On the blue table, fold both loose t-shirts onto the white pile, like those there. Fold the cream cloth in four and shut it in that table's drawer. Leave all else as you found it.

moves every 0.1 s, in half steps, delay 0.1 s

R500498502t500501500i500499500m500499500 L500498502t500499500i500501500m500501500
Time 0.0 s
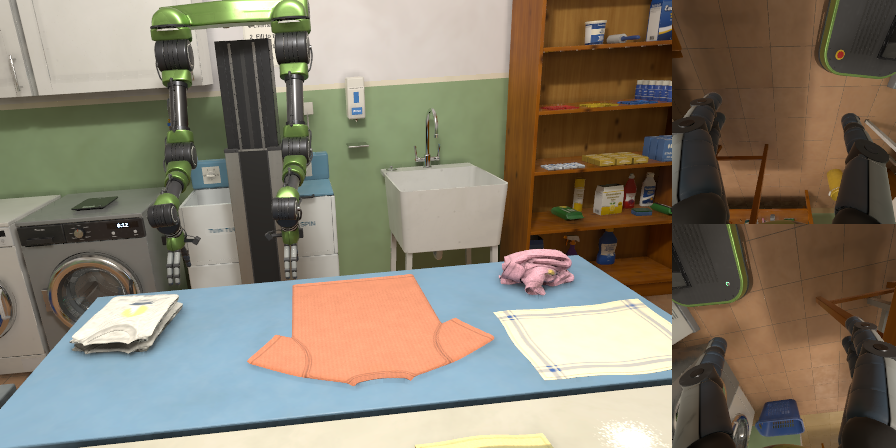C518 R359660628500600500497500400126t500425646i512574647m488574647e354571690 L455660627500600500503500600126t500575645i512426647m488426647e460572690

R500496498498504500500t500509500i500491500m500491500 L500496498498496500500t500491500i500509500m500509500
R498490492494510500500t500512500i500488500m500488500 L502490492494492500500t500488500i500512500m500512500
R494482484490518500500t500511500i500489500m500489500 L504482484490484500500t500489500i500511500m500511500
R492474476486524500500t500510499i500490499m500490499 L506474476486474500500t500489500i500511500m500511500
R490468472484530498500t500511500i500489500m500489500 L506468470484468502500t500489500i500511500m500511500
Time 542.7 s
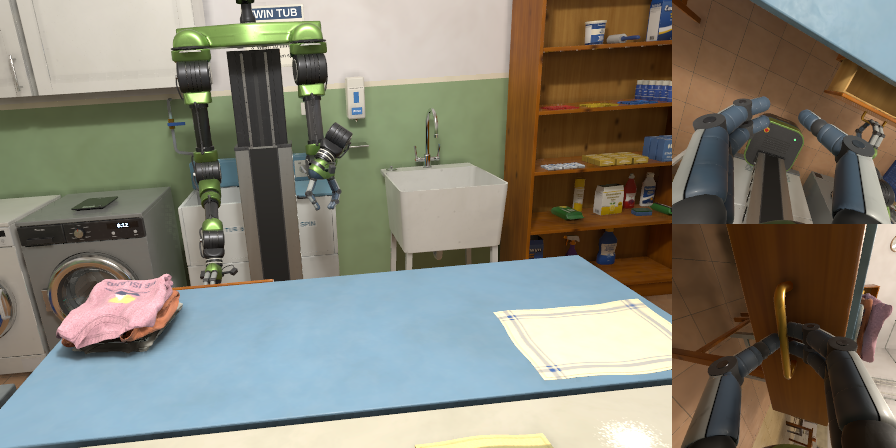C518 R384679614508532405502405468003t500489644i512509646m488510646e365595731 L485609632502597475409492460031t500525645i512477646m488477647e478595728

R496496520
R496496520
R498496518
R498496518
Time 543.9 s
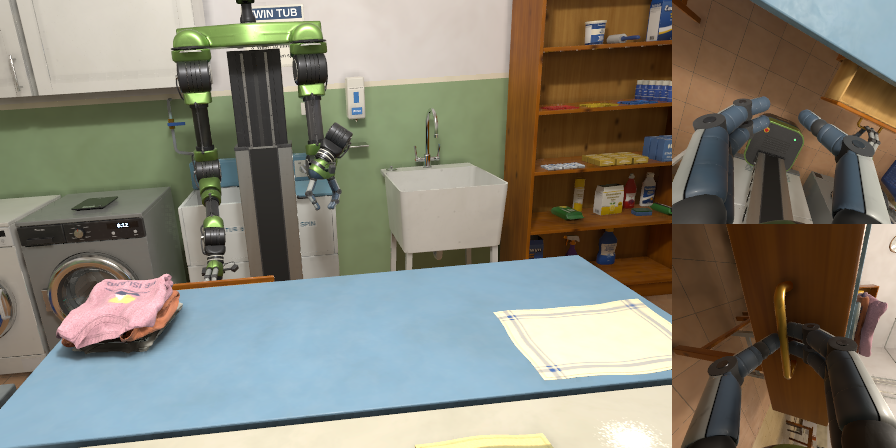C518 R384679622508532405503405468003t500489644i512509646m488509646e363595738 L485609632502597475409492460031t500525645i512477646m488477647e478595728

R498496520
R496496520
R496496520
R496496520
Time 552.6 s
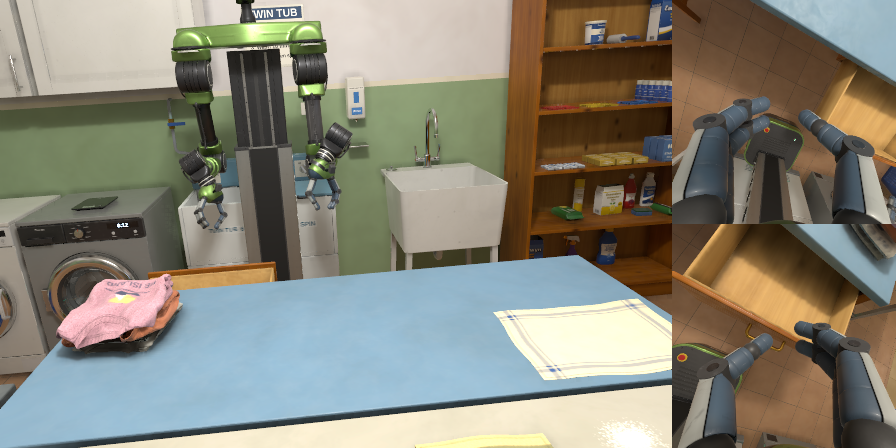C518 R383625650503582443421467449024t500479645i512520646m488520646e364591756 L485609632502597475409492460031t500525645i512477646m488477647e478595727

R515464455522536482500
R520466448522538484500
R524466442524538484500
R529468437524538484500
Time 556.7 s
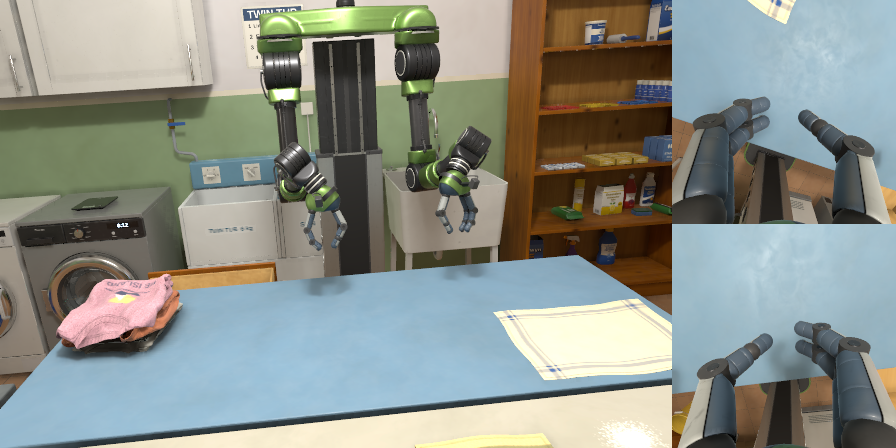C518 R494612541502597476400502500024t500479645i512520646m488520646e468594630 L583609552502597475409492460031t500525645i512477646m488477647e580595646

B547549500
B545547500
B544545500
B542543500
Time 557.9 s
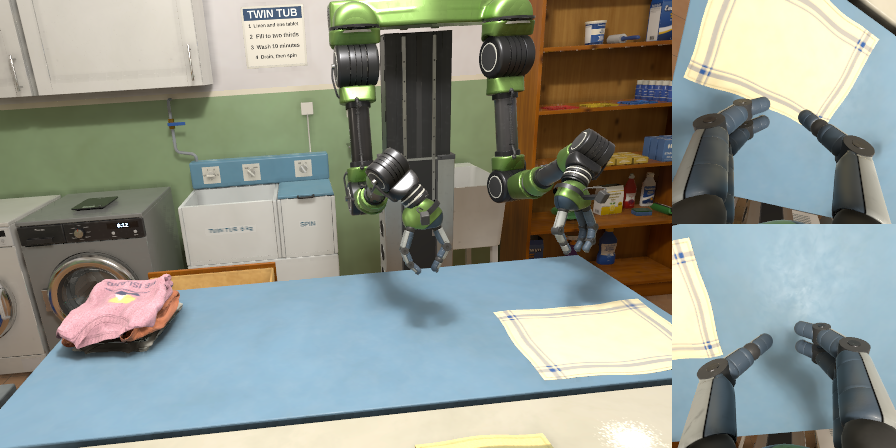C518 R547612498502597476400502500024t500479645i512520646m488520646e519594589 L636609509502597475409492460031t500525645i512477646m488477647e631595605

B511511500
B507507500
hold
hold
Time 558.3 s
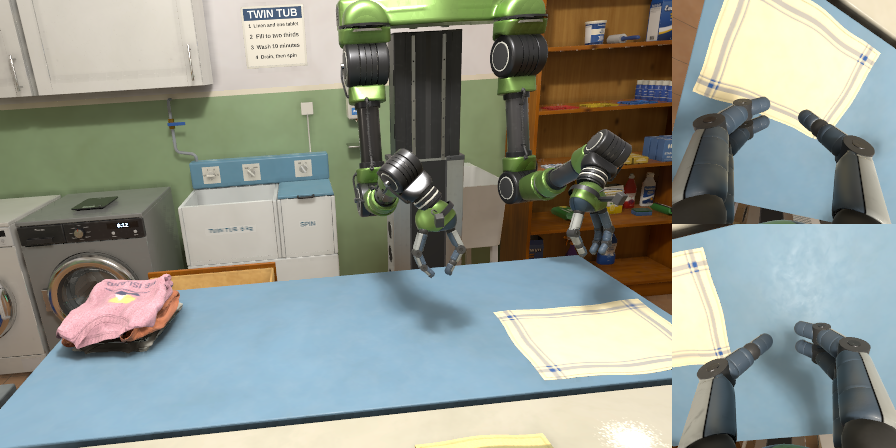C518 R552612494502597476400502500024t500479645i512520646m488520646e523594586 L641609506502597475409492460031t500525645i512477646m488477647e634595602

hold
R498504502 L498504502
R500520500e500518498 L500520500e500518498
R502538500e500536498 L502538500e500536498
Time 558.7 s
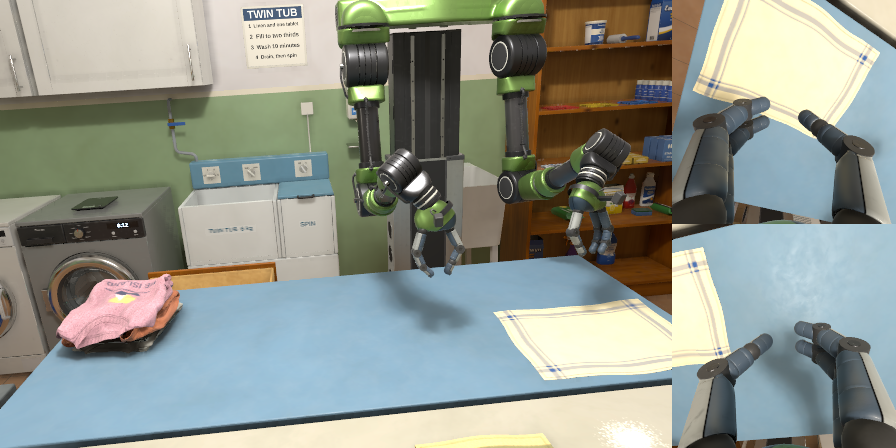C518 R551612495502597475400502500024t500479645i512520646m488520646e523594586 L640609506502597475409492460031t500525645i512477646m488477647e634595602

R502554502e500552500 L502554500e500552500
R500560502e500556500 L500560502e500556500
R498558502e500556500 L498558502e500556500
R498548502e500554496 L498546504e500556496
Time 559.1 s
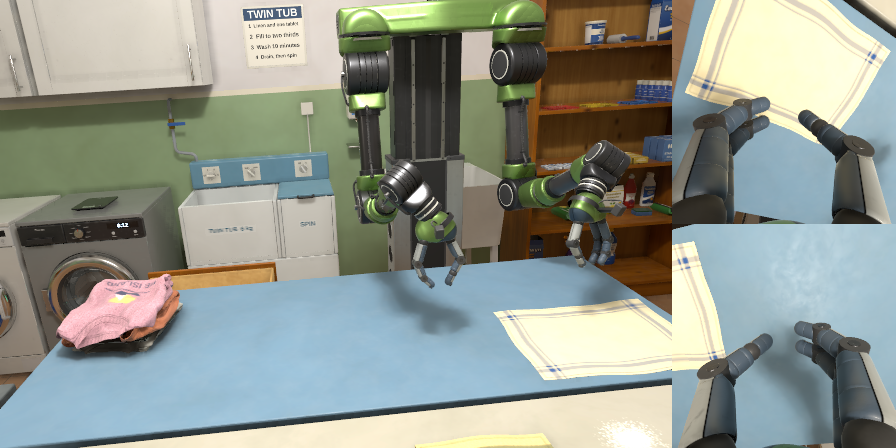C518 R551621494502597476400502500024t500479645i512520646m488520646e523603587 L640618506502597475409492460031t500525645i512477646m488477647e634603602

Re501538494 L500528502e501538494
hold
hold
hold
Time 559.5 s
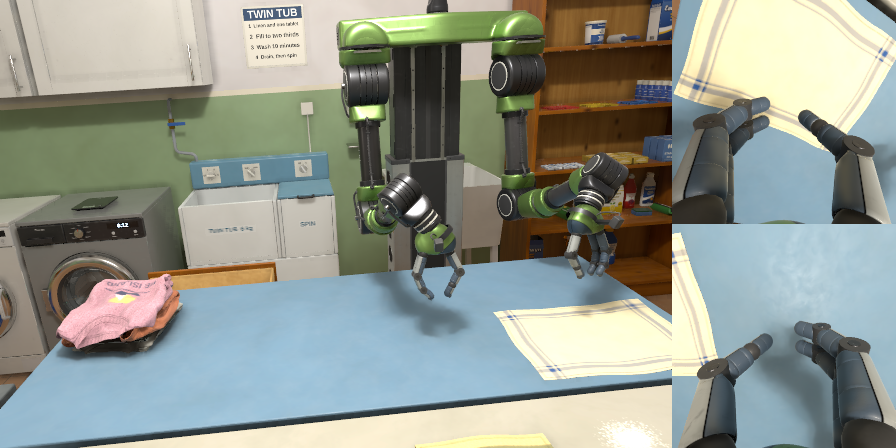C518 R551625494502597475400502500024t500479645i512520646m488520646e523607586 L640623506502597475409492460031t500525645i512477646m488477647e634608601

hold
R511500493i500499500 L489500507502502500500t500496501i500505500m500505500
R524500481502500500500t500506499i500495499m500495499 L479500508504504500500
R542502464504498500500t500501500i500498500m500499500 L464502512506508501500t500496500
R558504452t500507498i500494498m500494498 L454506515508510501500t500497499m500503499
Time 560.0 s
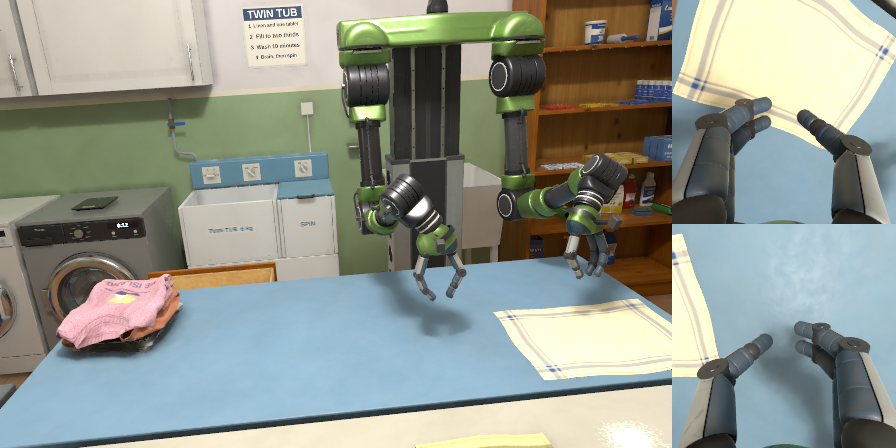C518 R553626493502597476400502500020t500481645i512518646m488518646e524607583 L639623506502597476408492461024t500522646i512480647m488480647e634608602

R567508443504496500500t500499501i500501501m500501501 L444510518508512503500t500498500m500501500
R571510441504496500500 L440512518508512503500t500499500
R573512442506496501500i500503501 L438516519510512503500
R573516442506498501500 L438518517510512501500
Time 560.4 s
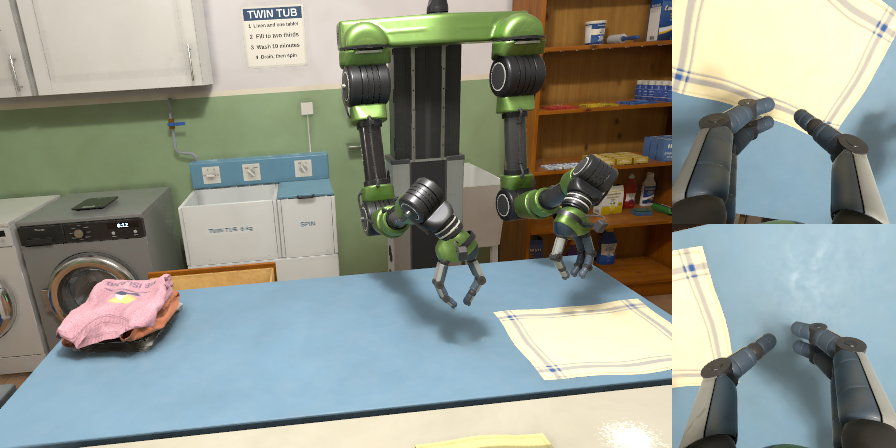C518 R565627482502598479400501497019t500481645i512517647m488518647e528604572 L629625509499598481406493467021t500520645i512481646m488482647e633608603

R573518442506498501500 L436522517510514501500
R573520444504498500500 L436524515510514503500
R572522446504496500500 L434528515510514503500
R572524446504496500500 L434530515510514503500
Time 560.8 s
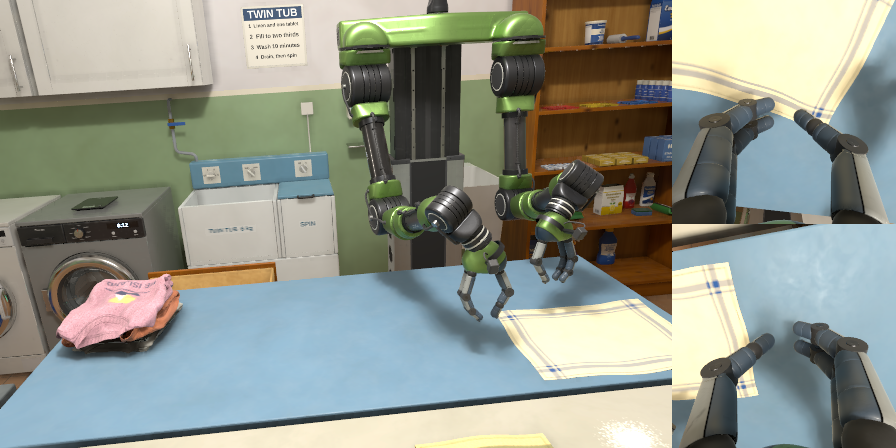C518 R575630474501598483400501497020t500481645i512518647m488518647e534598562 L620628511498599486404494473021t500520645i512481646m488482647e632608603

R574526448506496501500 L432532513510514501500
R574528448506496501500 L432534511512516499500
R572534451508496501500 L432540511512516497500
R567538453508496501500 L435546509513518495500
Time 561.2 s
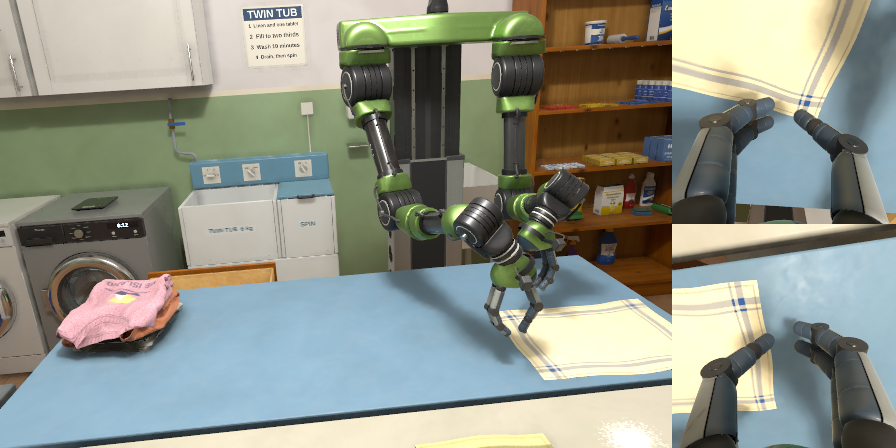C518 R587635465501599486400500494020t500481645i512518647m488518647e541591551 L609634513497600493402495480021t500520645i512481646m488482647e630608602

R559538460506496501500 L441544508511516495500
R550534469506496499500 L451540507508514497500
R537528478 L461532506506510497500
R528520485 L471524505504508498500
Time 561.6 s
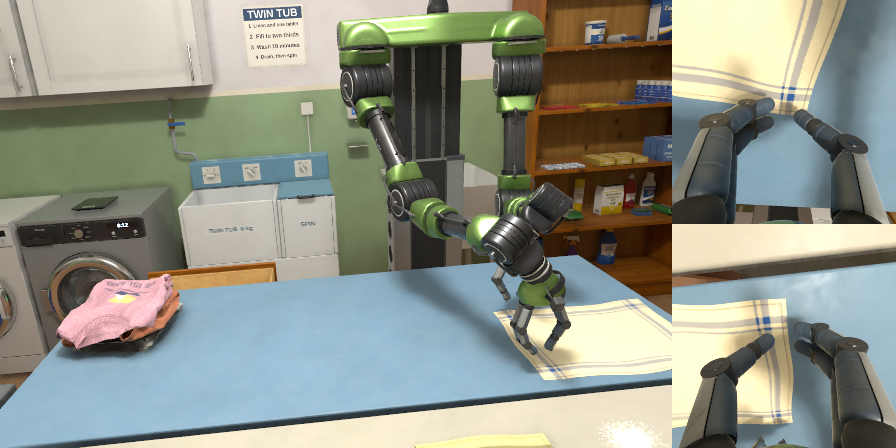C518 R597642459500600491400500492020t500481645i512518647m488518647e546582542 L600641514499600499401499489021t500520645i512481646m488482647e629608600

R517512492500500500500 L481514504
hold
R502500500500500500500
hold
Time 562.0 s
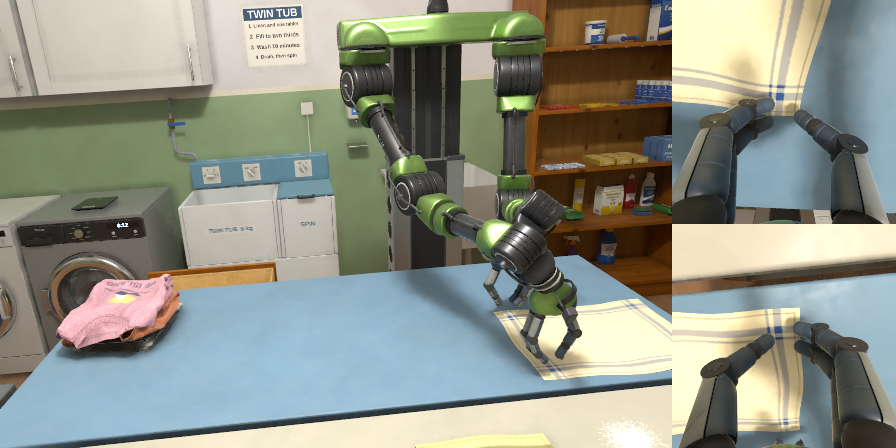C518 R600644457500600492400500492020t500481645i512518647m488518647e548579540 L597644515500600500400500491021t500520645i512481646m488482647e629608599

hold
hold
R498508500502500500500 L500510502
R498518498 L502522504
R498528496504500500500 L502532504498500498500
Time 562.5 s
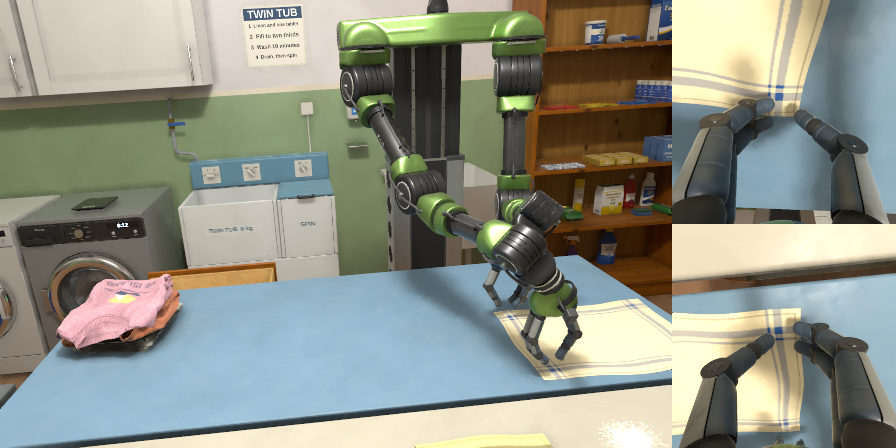C518 R600645457500600493400500492020t500481645i512518647m488518647e548578539 L597645515500600500400500492021t500520645i512481646m488482647e629608599

R498528496 L502532504
R498520498 L500524504
hold
hold
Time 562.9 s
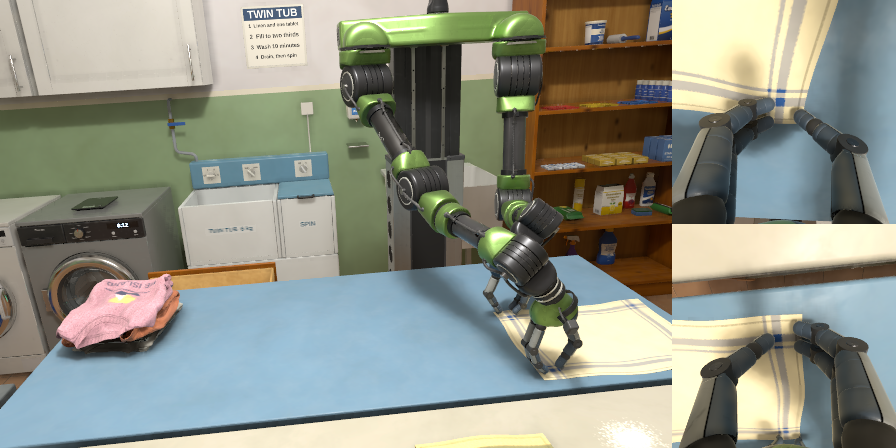C518 R600649456500600494400500492020t500481645i512518647m488518647e549575536 L597649515501600500400501492021t500520645i512481646m488482647e629608601

hold
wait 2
R500502502 L500500502
R500504502 L500504502
R500506502 L500506502
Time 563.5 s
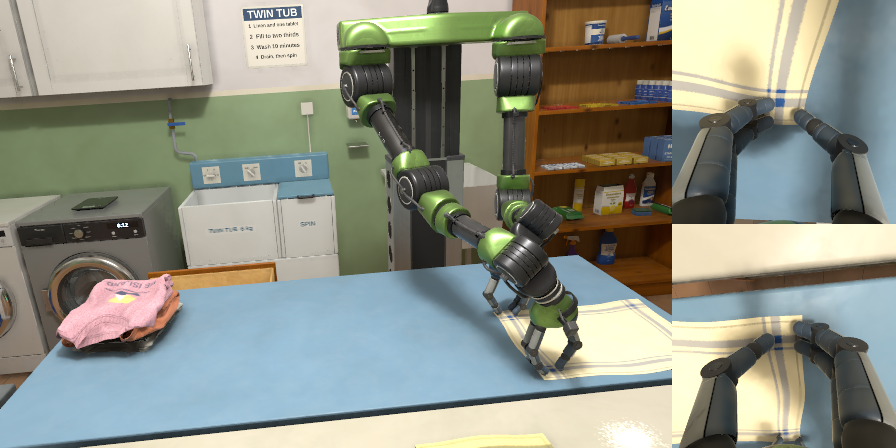C518 R600650456500600494400500492020t500481645i512518647m488518647e549574536 L597650515501600500400501492021t500520645i512481646m488482647e629608601

R500508504 L500506502
R498508502 L500506502
R498508502 L500506502
R498510504
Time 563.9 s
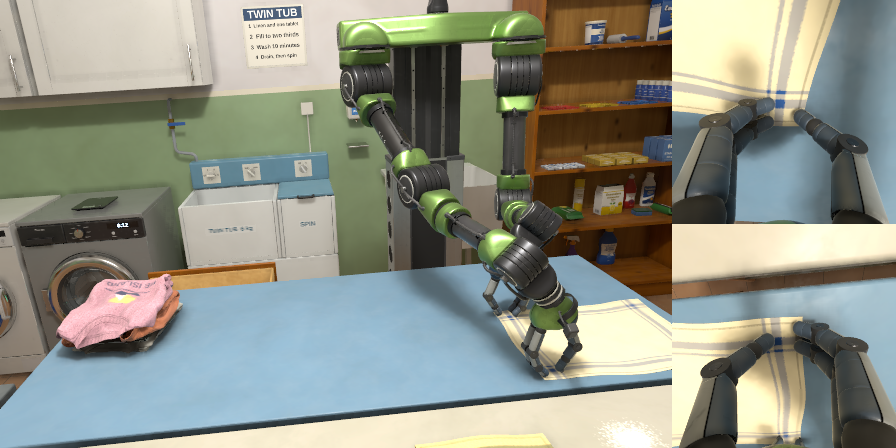C518 R600650456500600494400500492020t500481645i512518647m488518646e549573535 L597650515500600499400500491021t500519645i512481646m488482647e629608601

R500508504 L500506500
Rm500502501
Rt500499500 Lm500499500
hold
L500506502t500501501
Rm500502502
hold
Rt500503500i500496500m500499501 Lt500497500i500504500m500503500
R502506504t500504500i500495500m500497501 L504506502t500496500i500505500m500504500
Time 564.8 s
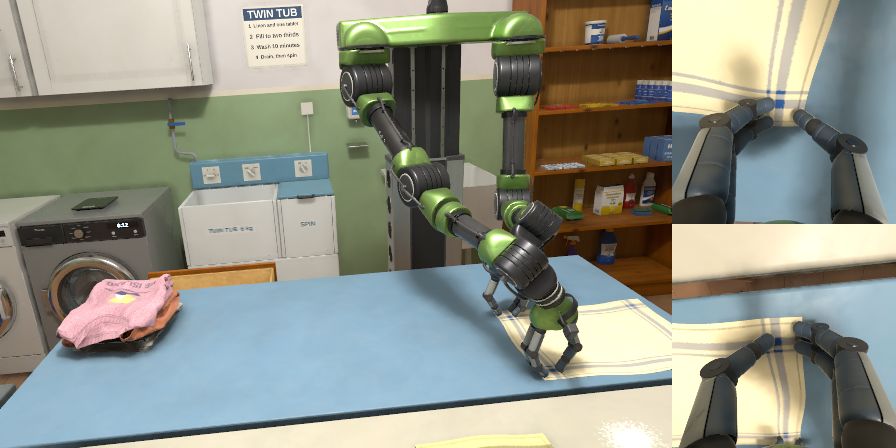C518 R600651456500600494400500492020t500481645i512518647m488518646e550573535 L597651515500600499400500492020t500519645i512481646m488481646e629608601

R504506504 L506504503t500496500
R508506505t500504500i500495500m500497501 L510504503t500496500i500505500m500504500
R510504505t500504500i500495500m500497501 L510504503t500496500i500505500m500504500
R510504505t500504500i500495500m500497501 L512506503t500496500i500505500m500504500
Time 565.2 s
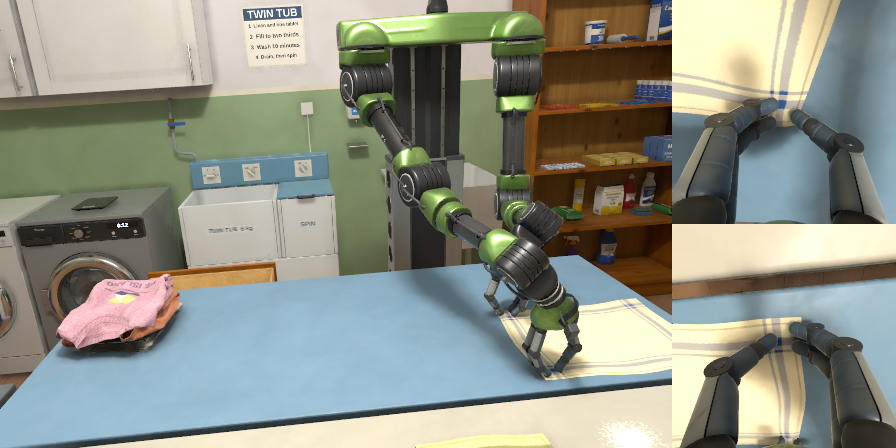C518 R600651456500600494400500492011t500485645i512513647m488514646e550572534 L598650515500600499400500491012t500515645i512487647m488485646e629608601

R510506505t500504501i500495500m500497501 L510506503t500496500i500505500m500505500
R506506505500500498500t500504501i500495500m500497501 L508504503t500496500i500505500
Rt500504500i500495500m500497501 Lt500496500i500505500m500504500
Rt500505500i500495500m500496501 Lt500496500i500505500m500505500
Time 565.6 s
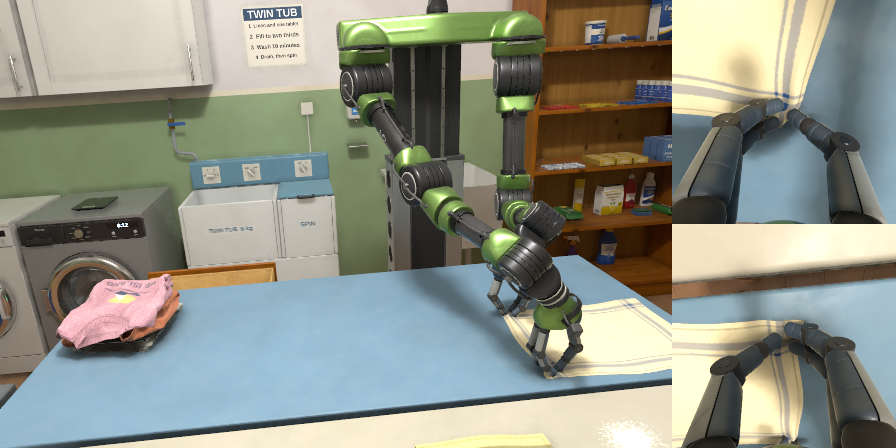C518 R602650456500600494400500492002t500490646i512507647m488511646e551572534 L599650515500600499400500491003t500511645i512492647m488490646e629608601

R500506504t500506500i500494500m500500501 L502506502t500496500i500505500
Ri500495500m500501500 Lt500496500i500505500m500505500
Rt500506500 Lt500496500i500505500m500505500
Rt500511495i500491496m500491497 Lt500501500i500501499m500505500
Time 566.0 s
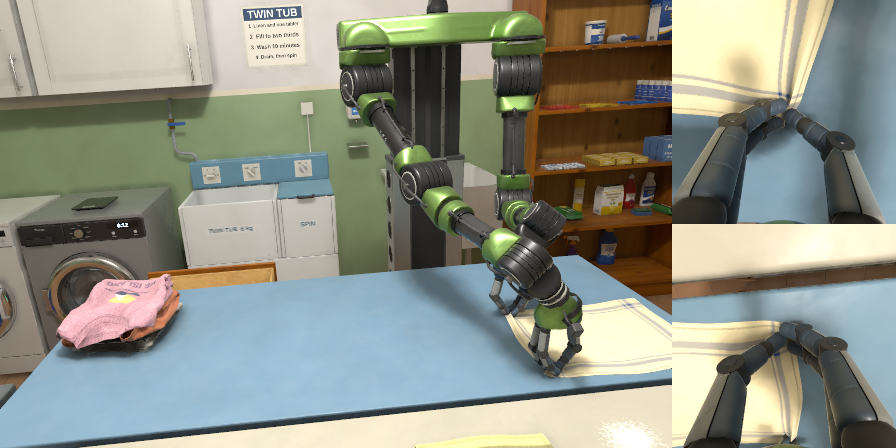C518 R602650456501600494400500491000t500495646i512503648m488511647e551572534 L600650515500600499400500491000t500508646i512495647m488493647e629608601

Rt500519488i500483491m500482493 Lm500506500
Rt500526482i500476486m500476489 Lt500493497i500507497m500505498
Lt500483492i500515494m500511494
Rt500521486i500479488 Lt500474485i500522489m500518489
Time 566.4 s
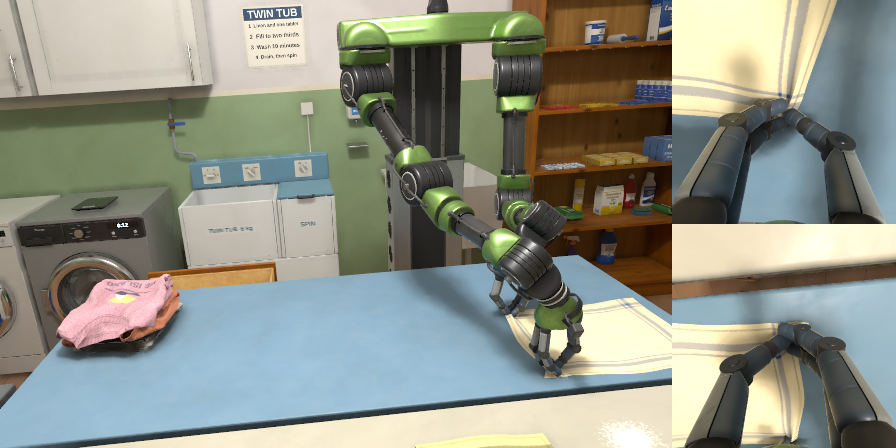C518 R602651456501600494400500492000t500501643i512500646m488504645e551572534 L600650515500600499400500492000t500509645i512496647m488497647e629608601

Lt500473484i500523488m500518489
Ri500481489
Lt500477486
hold
R496498504 L496502504
R490490503 L490494503
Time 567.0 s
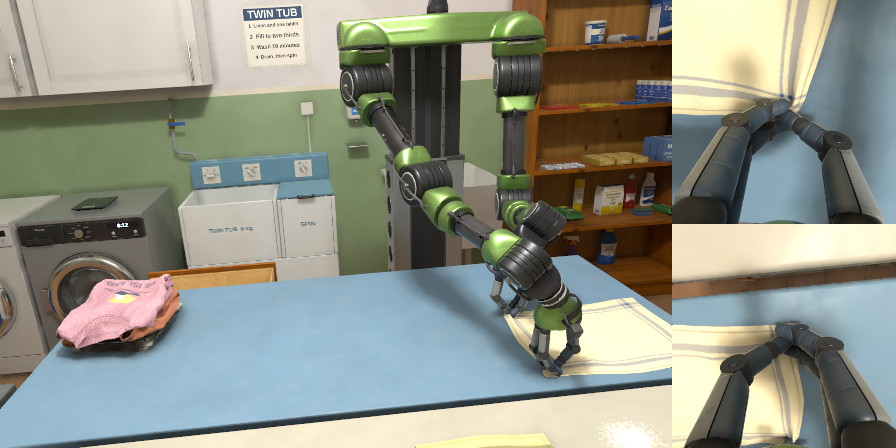C518 R602651456501600494400500492000t500501643i512499646m488504644e551572534 L600651515501600499400500491000t500503643i512497647m488500644e629608601

R478482502498500500500 L475486503502500502500i500522488
R460476500496500500500m500484492 L460480502
R445474502496500498500 L444478500502500504500
R436482501498500496500 L434484499501500506500
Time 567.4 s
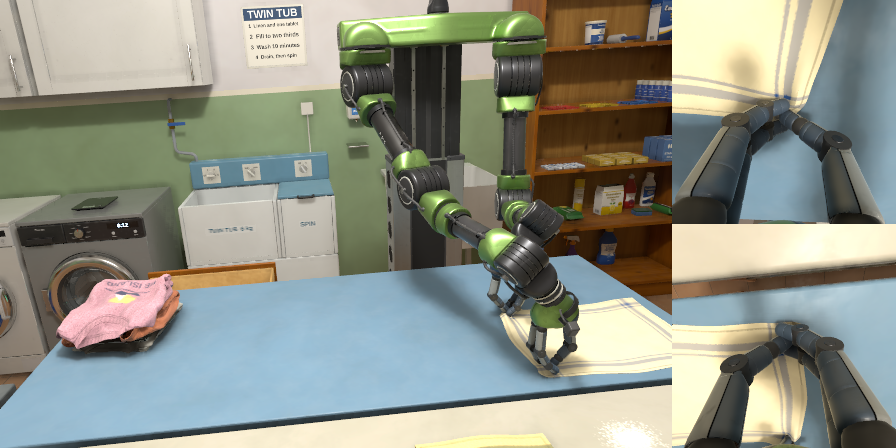C518 R598649456501600493400500491000t500501643i512499646m488503645e547578538 L596649515500600500400500491000t500503643i512497647m488500644e628608600

R430488498499500494500 L428490498499500510500
R428494496501500494500t500506497i500495496m500495498 L426494496499500512500
R428496496501500494500 L426496496499500512500
R428498496501498494500t500506497 L426498496499500510500
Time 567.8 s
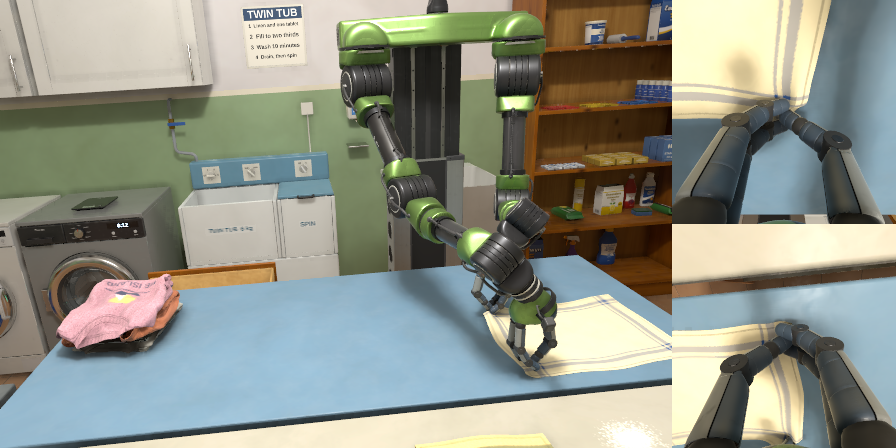C518 R587647455504600492400504491000t500500643i512501646m488504645e540582540 L584647514495600500400495491000t500503643i512498647m488500644e627608598

R428498496501498494500t500506496i500494496 L428498496499500510500t500481488i500518489
R426498496501500494500t500504497i500496497m500496498 L428498496499500510500
R426498496501500494500t500499499i500499499m500500499 L428498494499500510500
R428498496501500494500t500497501i500502501m500502501 L428498494499500510500t500488493i500509494m500509495
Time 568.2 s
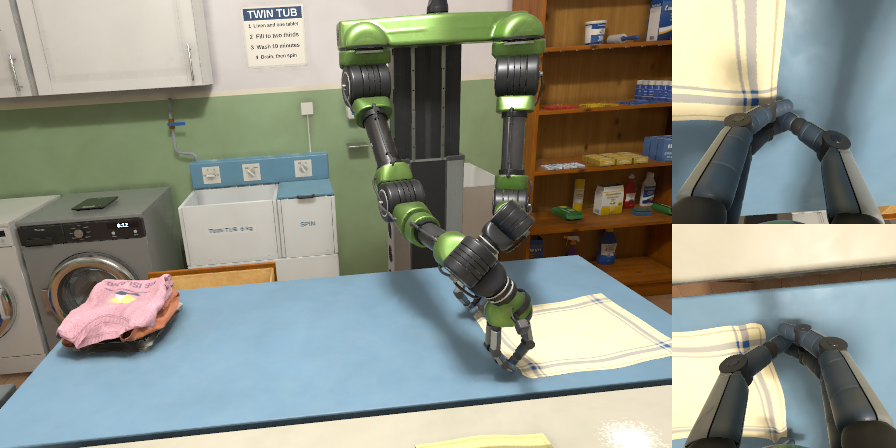C518 R576647454508599493401507491000t500499643i512502645m488505645e534584541 L573647513490599500401490491000t500501642i512501645m488500644e624607595

R428496496501500494500t500497501 L428498496499500510500
R428496496 L426496496499500510500t500487492i500510493m500510494
R430496496500500496500t500497500 L426496496499500510500t500486492i500512493m500512494
R430496496500500496500i500502500 L426496496499500510500t500491495i500509495m500508496
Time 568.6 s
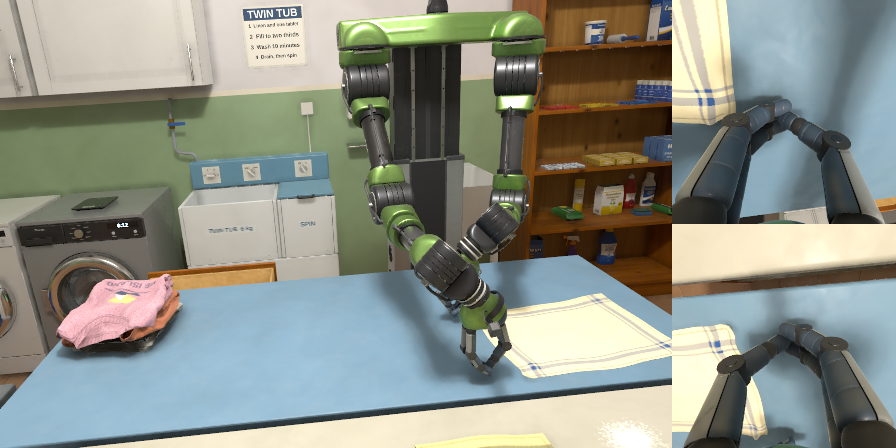C518 R564646453511599493401510491000t500498643i512503646m488506646e529585541 L561647512485599499402485491000t500501642i512499645m488499645e621606592

R428496496 L428494496t500497498i500504498m500503499
R430494496500500496500t500498501 L428494496499500508500t500503501i500498500m500498501
R430494496t500498501 L428494496499500508500t500504501m500497501
R430492496500500496500m500499500 L428494496499500508500i500498500
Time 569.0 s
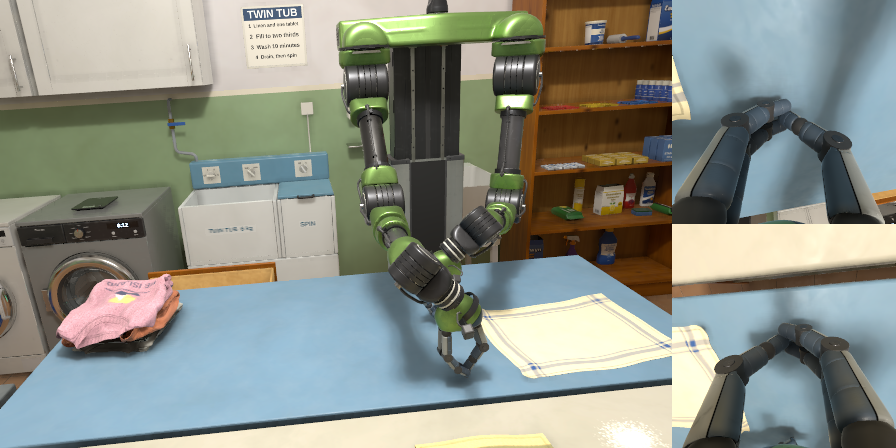C518 R553646452513599493401512491000t500497642i512502645m488506646e523585540 L549646511481598499402481491000t500503643i512498646m488498645e617605588

R432494497i500503501 L432494497497500508500
R442494498500500498500t500497501 L440494497497500508500
R452494499m500499499 L452496499t500502501
R466494498500500498500 L464494498
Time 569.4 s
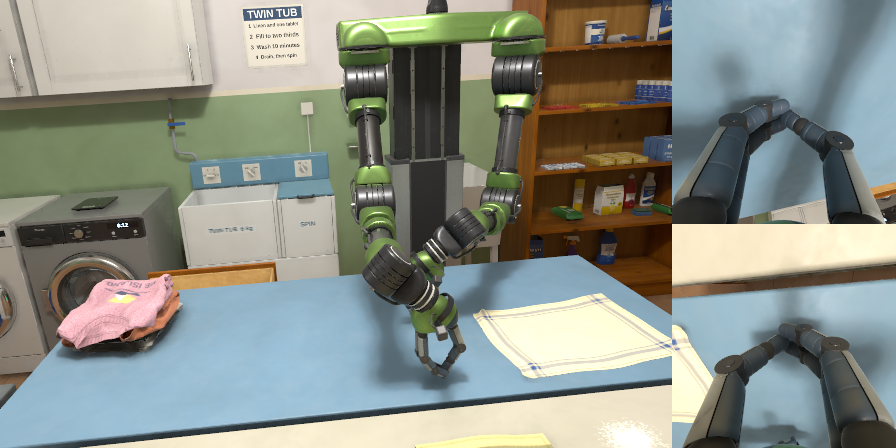C518 R542645451515599493401514491000t500496643i512503646m488506646e519584540 L538645510477597498403477492000t500504643i512497646m488497645e614603586

R476494499 L476496501500500504500
R488496501 L486498500m500498501
Rt500502499i500499499m500498499 L494498501
Rt500511494i500491496m500491496 Li500499501
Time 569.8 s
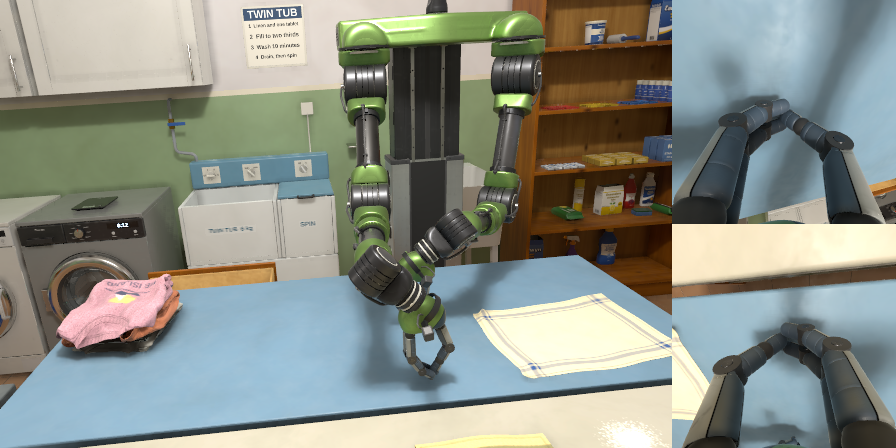C518 R538645451516599494402515491000t500494643i512505646m488505645e517584539 L534645510475597498403475492000t500504643i512497646m488497645e612603585

R500498502t500520488i500484491m500484492 Lt500503501
Rt500517490i500486493m500486493
Rt500509495i500492496m500492496 Li500499500
Rt500501499i500498499m500497499
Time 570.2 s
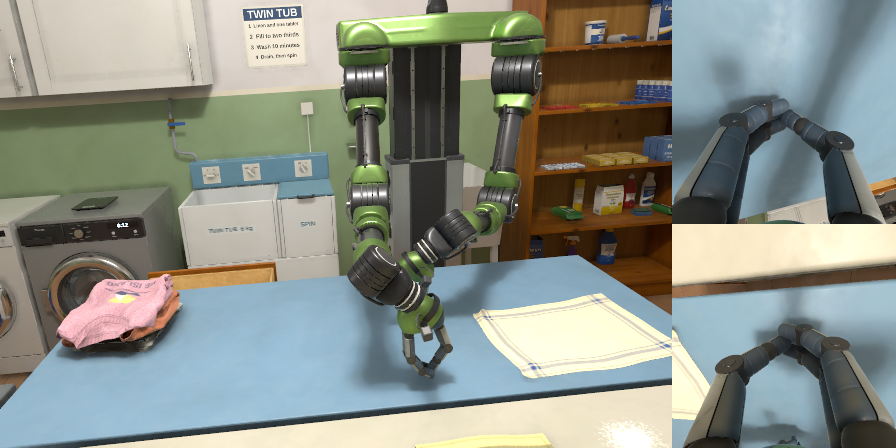C518 R538645451516599494402515491000t500500640i512502645m488502644e517584539 L533645510475597498403475492000t500506643i512496646m488496646e612603585

Rt500495502i500503501m500502501 Lt500501500
R504498504t500495502i500503501m500503501 L504498502
L506498503t500498499i500502499m500501499
Ri500501501 Lt500488494i500510495m500509495
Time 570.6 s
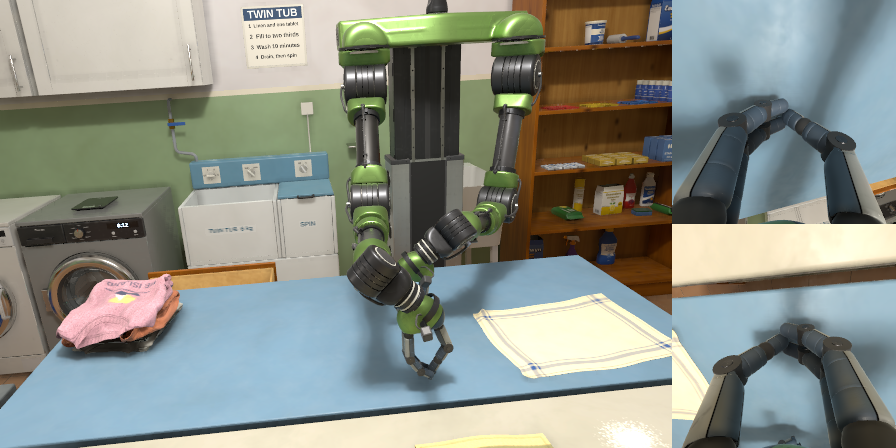C518 R538645451516599494402515491000t500495642i512505646m488505645e517584539 L534645510475597498403475492000t500506643i512496646m488496646e612603585

R504496502 Lt500480488i500517491m500516491
Rt500506497i500495498m500495498 Lt500483490i500515492m500514493
Rt500516491i500486493m500487494 Lt500491495i500508496m500508496
Rt500522486i500481489m500482490 Lt500498499i500503499m500503499
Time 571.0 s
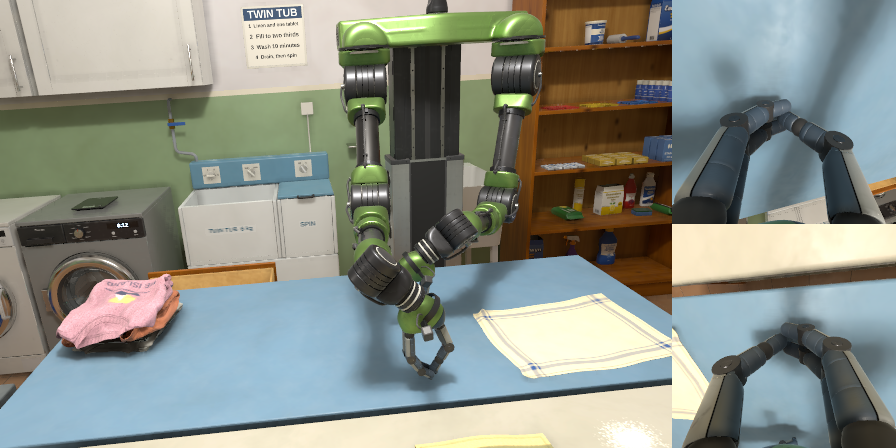C518 R539645451516599494402515491000t500498640i512503645m488503645e517584539 L534645510475597498403475492000t500502641i512499645m488498645e612603585

Rt500517490i500485492m500485492 Lt500502502i500499501m500499501
R510494503500500502500t500507495i500494496m500494496 L510494503500500498500t500507502i500494501m500494502
R523488507500498504500t500487502i500512501m500511501 L520488504t500518503i500483502m500483502
R543480511499498506500t500470505i500527503m500525503 L538480504501498494500t500525502i500479501m500478501
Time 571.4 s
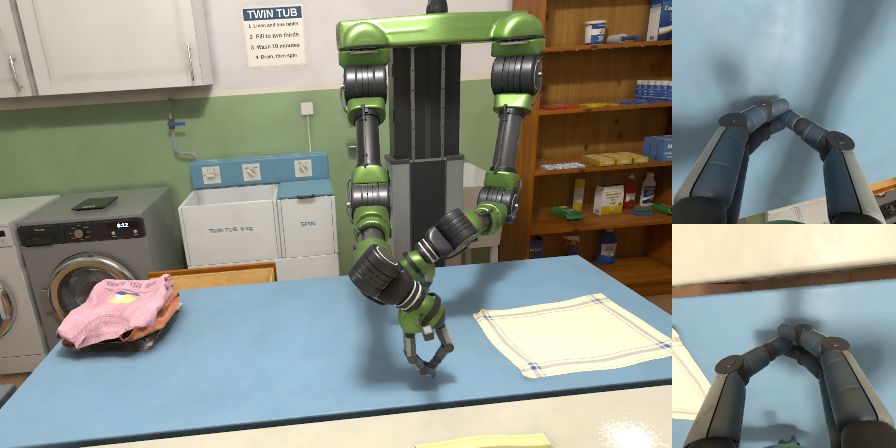C518 R540644451515599494401514491000t500499639i512503644m488503644e518584539 L535644510476597498403476492000t500509643i512493646m488492646e613603585

R561474515499496508500t500469505i500525503m500523503 L554472506501496492500t500523502i500476501m500477501
R575472516499496510500t500477504i500521503m500519503 L566470507501496490500i500484500m500485500
R581472517497496510500i500510501m500509501 L569472510501494490500t500506500i500491500
R583476517497496510500t500497501 L571476510501494490500t500501500i500497500m500498500
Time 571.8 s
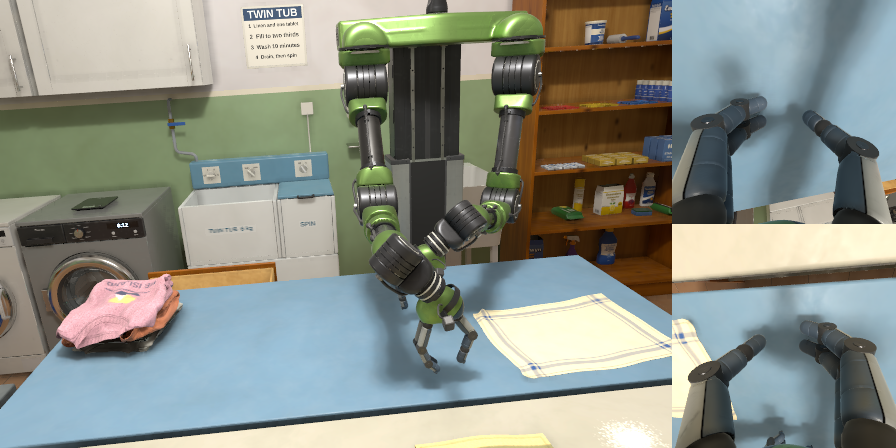C518 R550640453510599493401510489041t500469645i512529648m488527647e523586541 L544640511480598498403480490043t500531645i512471647m488471647e616604587

R585482517497496510500t500500501i500501499 L573482510503494490500
R585488517499496508500 L573488510503496490500i500501500
R587494518499496508500t500501500i500499499m500500499 L575494510501496488500t500499500
R587498516t500501500 L575500510501498488500
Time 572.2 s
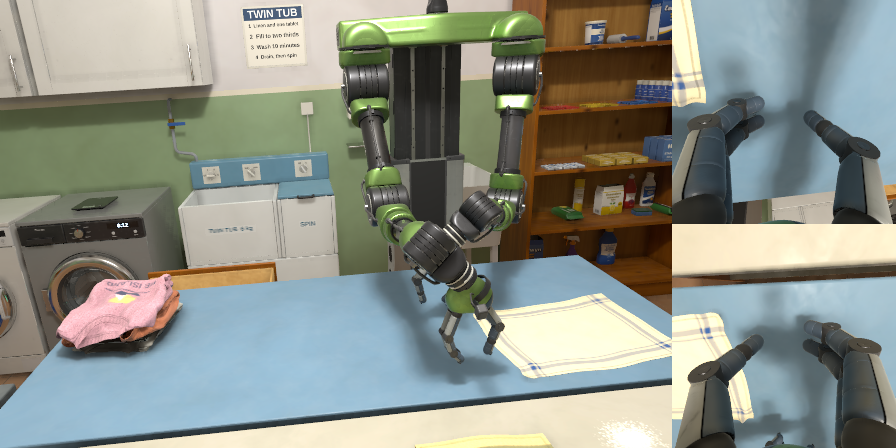C518 R563638455505600492401504487043t500469645i512529647m488528647e530587543 L556638512485599499402485487043t500530645i512471647m488471647e619606590

R585502515502498504500t500501500 L575502510501498488500t500499500i500501499m500501499
R585504515502498504500t500501500 L575504510501498488500
R585508515502498504500t500501500i500499500 L575506512501496488500
R585510515t500501500 L575510512501496488500
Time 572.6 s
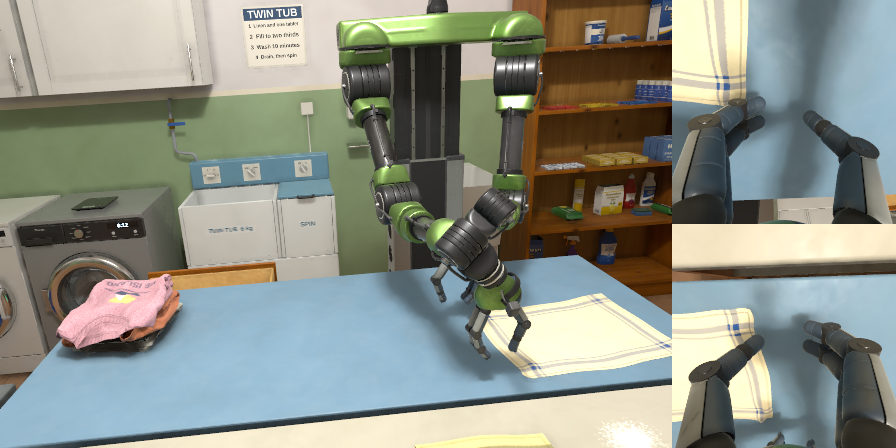C518 R577639457503600493401502485041t500470645i512529647m488528646e536585542 L568639513492600499401492485041t500530645i512472646m488472646e623607594

R583514515502498504500 L573516512501496488500
R575514514 L565516511501498488500
R563514511 L555516510501498490500
R547514509500500502500 L543512509501498492500
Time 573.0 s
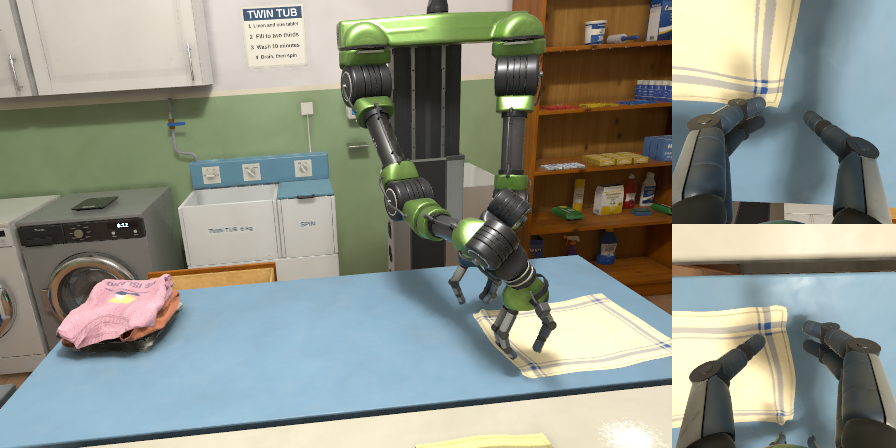C518 R589641459501600494401500485040t500471645i512528647m488528646e542583541 L579641515498600500401497483041t500530645i512472646m488472646e625608597

R535510508 L532510505
R522506504 L520508504
L510504503500500498500
hold
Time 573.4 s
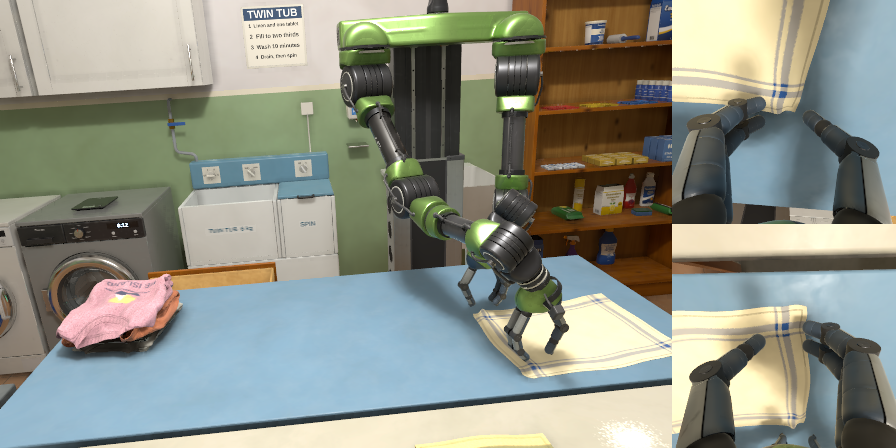C518 R594643460500600494401499485040t500471645i512528647m488528646e545582541 L583643516499600500402499483041t500530645i512472646m488472646e626608599

hold
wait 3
R498498504 L498498502
hold
hold
